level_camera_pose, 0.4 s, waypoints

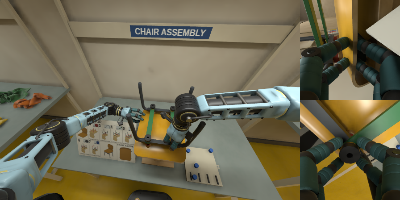R 109 444 194, 0 100 0, 74 0 68, 19, tips 18 -17 131, 19 17 131, -19 18 131, -19 -18 131. L -48 524 380, 97 17 -19, -15 98 12, 1, tips 18 10 130, 19 -7 130, -19 -7 130, -19 11 130. Base. Camera 1502, 0 70 72, 100 0 0
R527611299500600500574500568019t500500500i500500500m500500500r500500500 L488631345597517481485598512001t500500500i500500500m500500500r500500500 B500500500

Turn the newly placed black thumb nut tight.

R527611298501600500504500600017 L488631345596518481484598512000t500474484i500531480m499533477r499459462
